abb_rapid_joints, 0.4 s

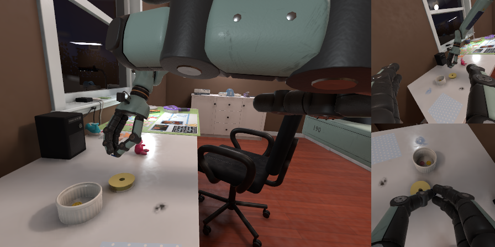R joints -9 69 -26 61 34 57 -27, 808 -100 93, 22 51 -83, 93 -37 1, 0, tips 0 -10 176, 15 8 177, -15 8 177. L joints 41 27 8 143 -48 -80 88, 544 227 312, 80 -59 -7, -59 -76 -28, 152, tips 0 92 177, 15 -91 178, -15 -91 178. Torso joints 534. Camera 582 371 309, 4 -97 -25, -100 -6 5
T_ROB_R: MoveAbsJ [-8.7,69.0,-25.8,60.8,33.5,57.3,-26.6], vmax, fine, tool0;
T_ROB_R: g_MoveTo 0.0;
T_ROB_R: Set_thumb [0.0,-9.9,175.7];
T_ROB_R: Set_index [15.2,7.9,177.4];
T_ROB_R: Set_middle [-15.2,7.8,177.3];
T_ROB_L: MoveAbsJ [41.4,27.3,7.9,143.0,-48.4,-80.0,88.4], vmax, fine, tool0;
T_ROB_L: g_MoveTo 152.3;
T_ROB_L: Set_thumb [0.0,92.1,176.5];
T_ROB_L: Set_index [15.2,-90.6,178.0];
T_ROB_L: Set_middle [-15.2,-90.6,178.0];
Set_torso [534.0];

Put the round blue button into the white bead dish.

T_ROB_R: MoveAbsJ [-6.2,67.1,-21.7,64.1,38.3,54.9,-29.8], vmax, fine, tool0;
T_ROB_R: Set_thumb [0.0,-3.0,172.5];
T_ROB_R: Set_index [15.2,2.8,175.3];
T_ROB_R: Set_middle [-15.2,2.8,175.3];
T_ROB_L: MoveAbsJ [41.4,27.3,7.9,143.1,-48.3,-80.0,88.4], vmax, fine, tool0;
